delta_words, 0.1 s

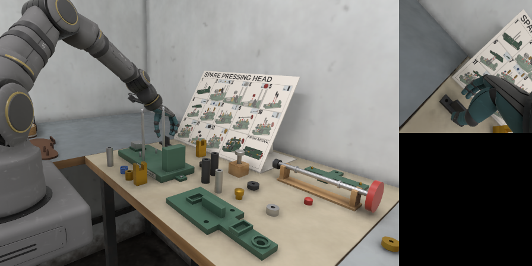R -116 251 939, 0 100 0, 80 0 60, 40, tips 12 13 104, 18 65 106, 3 65 105. Base. Camera 1117, 1 25 97, 100 -3 0

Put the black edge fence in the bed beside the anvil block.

R down 8 tipaway 0 open 1t500500500i500500500m500500500 B500500500
